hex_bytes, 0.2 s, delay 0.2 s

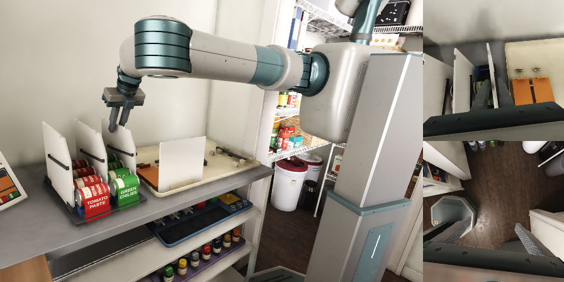R 835 325 1229, 0 100 0, 92 0 39, 128. L -332 245 860, -34 88 32, 69 0 73, 24. Base. Camera 467, 3 29 96, 100 -10 0

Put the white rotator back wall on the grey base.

800800800800800800000876803721800800800D05800800800
